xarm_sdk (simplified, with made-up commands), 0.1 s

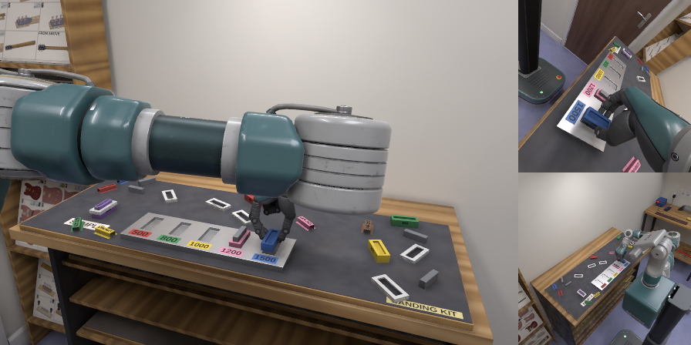R 426 -350 58, 0 0 -100, -1 100 0, 22, tips 15 26 124, 24 64 125, 6 63 125, -10 42 57, -22 42 52. Base. Camera -243 -544 456, 89 30 -36, 32 -95 1
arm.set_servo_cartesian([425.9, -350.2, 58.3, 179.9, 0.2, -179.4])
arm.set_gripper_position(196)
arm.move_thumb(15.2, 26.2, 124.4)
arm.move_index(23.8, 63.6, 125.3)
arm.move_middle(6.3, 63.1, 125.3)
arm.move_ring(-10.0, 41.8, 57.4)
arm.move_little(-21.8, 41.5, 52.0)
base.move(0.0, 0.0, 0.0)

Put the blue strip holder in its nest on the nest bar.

arm.set_servo_cartesian([426.4, -350.2, 56.8, 179.6, -1.9, -178.9])
arm.set_gripper_position(63)
arm.move_thumb(15.2, 33.9, 122.7)
arm.move_index(22.7, 60.5, 124.5)
arm.move_middle(6.0, 58.5, 123.8)
arm.move_ring(-10.5, 41.3, 58.0)
arm.move_little(-21.1, 40.7, 52.7)
base.move(0.1, 0.0, 0.0)
